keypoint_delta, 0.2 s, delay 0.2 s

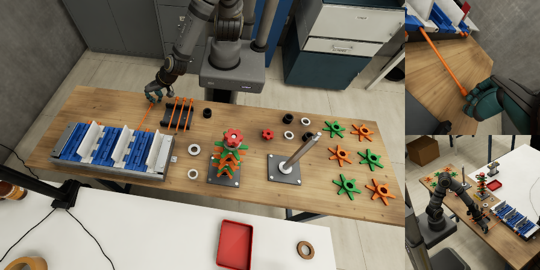R -197 637 544, 0 100 0, -99 0 16, 8, tips 13 29 103, 18 48 104, 4 51 104. Base. Camera 652, 0 86 51, 100 0 0

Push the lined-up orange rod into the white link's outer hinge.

R497502496508500501496500503t500497501i500504501m500501501 B500500500
